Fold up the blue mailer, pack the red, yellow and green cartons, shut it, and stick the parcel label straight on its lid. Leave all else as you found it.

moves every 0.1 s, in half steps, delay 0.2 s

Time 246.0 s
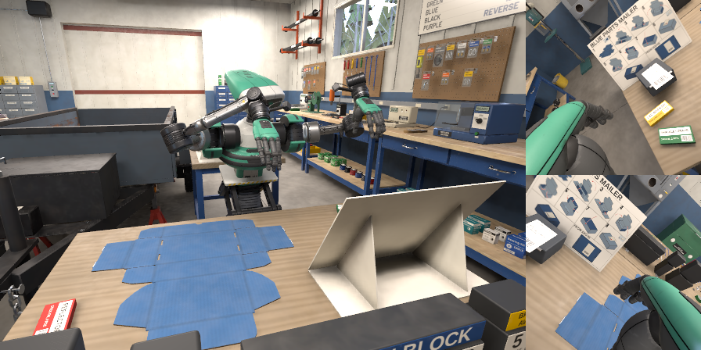C516 R509554474500600500531500405096t515488623i521606624m504606625r487607622l472604602e424541511 L598539528500600500469500595096t515512623i521394624m504394625r487393622l472396602e614542615

hold
Lm500502500
Li498500500m500519499r500511501l500502501
Li496500500m500544485r500542494l502524507
Li495500500m501555462r502563467l506554496
Lm502541456r503550448l507561468
Li498500500m502517469r502523457l505538455
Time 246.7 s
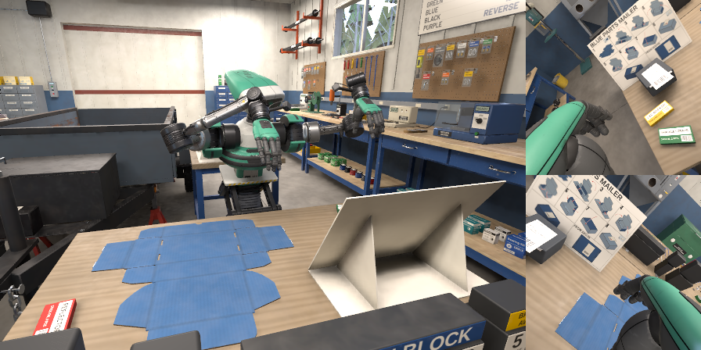C516 R509554474500600500531500405096t515488623i521606624m504606625r487607622l472604602e424541511 L598539528500600500469500595086t515512623i518395624m504428617r487423620l473411608e614542615

Lm501504488l501510466
Lm500501494l500499484
Lm500500496r500500498
Rm500498500 Lr500499496l501500496
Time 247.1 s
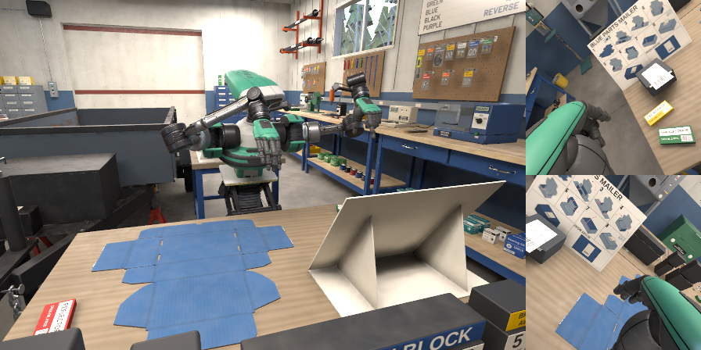C516 R509554474500600500531500405096t515488623i521606624m504606625r487607622l472604602e424541511 L598539528500600500469500595072t515512623i515395624m506456579r490461571l478461564e614542615

Ri498500500m500481499r500489501l500498501
Ri496500500m500456485r500458494l502476507 Lm500500499r500500498
Ri495500500m502445462r502437467l506446496 Lr500500499
Rm502459456r503450448l507439468
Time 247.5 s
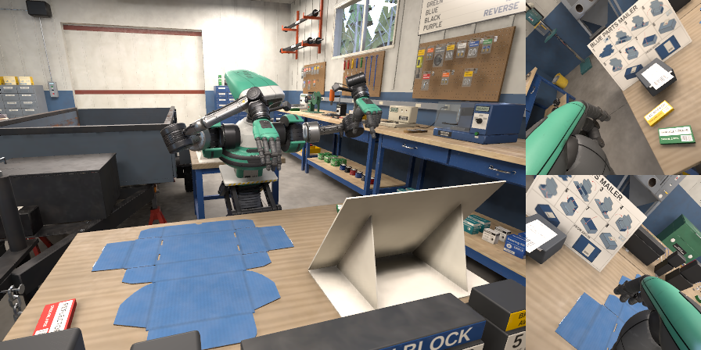C516 R509554474500600500531500405096t515488623i520606624m504594625r487599622l472602603e424541511 L598539528500600500469500595072t515512623i515394624m506456575r490460567l479461559e614542615

Ri498500500m502483469l505462455
Rl501489465
Rm500499494l500500486
Rm500500496r500500495l501500495
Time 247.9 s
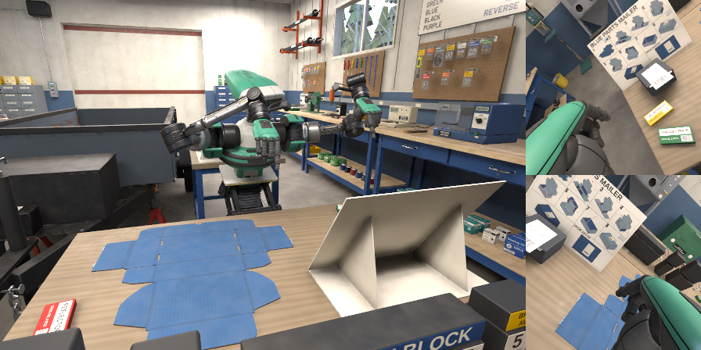C516 R509554474500600500531500405072t515488623i516605624m506544579r490540571l479538566e424541511 L598539528500600500469500595072t515512623i515394624m506456574r490460566l479461559e614542615

R500494502l501501496 L498494502
R498482502r500501497l500501497e509500502 L499482504e499492496
R499466504498500500500e511494506 L499466504e497482495
R499452504498500498500e513480512 L499454504498500498500e495468497
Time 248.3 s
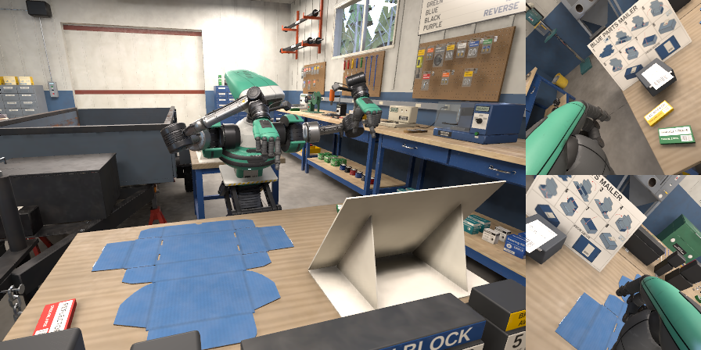C516 R509553474500600501531501405072t515488623i515605624m506544575r490540567l479539560e425541511 L598537528500600501469499595072t515512623i515394624m506456574r490460566l479461559e614541614

R499450504e513472514 L499450504e493462497
R498440502e515464515 L498442502e492454493
R500446500e513462516 L500446500e493456495
R500452500e511462514 L500452498e493456497
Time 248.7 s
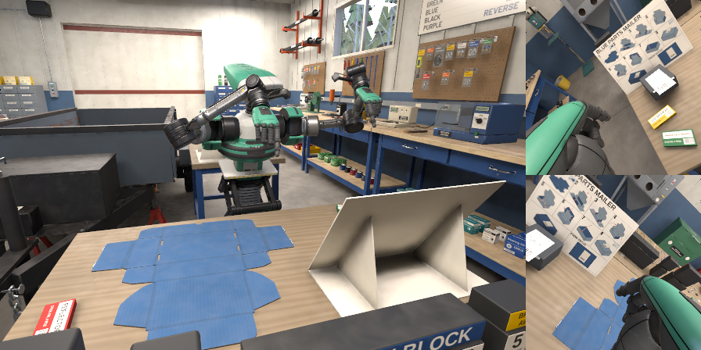C516 R509543475501600499531499405072t515488623i515605624m506544575r490541566l479539560e427537513 L598527529501600499469501595072t515512623i515394624m506456574r490460566l479461559e613536613

R500462500e507466513 L502460500e494462499
R500462500e507468513 L500462500e494466499
R500458498e507466513 L500460500e494462499
R500462500e507466513 L500460500e494462499
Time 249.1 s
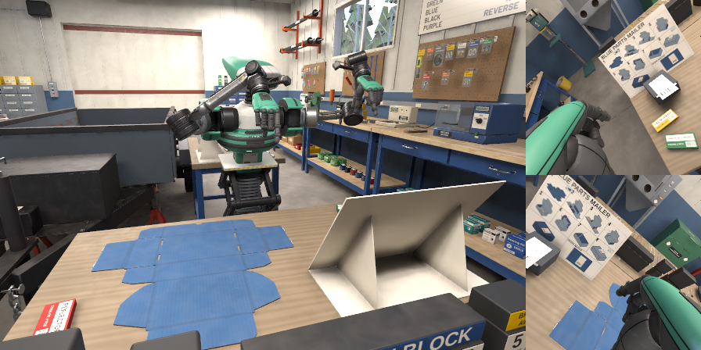C516 R508532475501600500531499405072t515488623i515605624m506544575r490541566l479539560e429527516 L598516529501600500469501595072t515512623i515394624m506456574r490460566l479461559e611525612

R500464500e509468512 L500460500e493464497
R500460500e509466512 L500460498e493464497
R500462500e509466512 L500462498e493464497
R500462498e511466512 L500460498e493464495
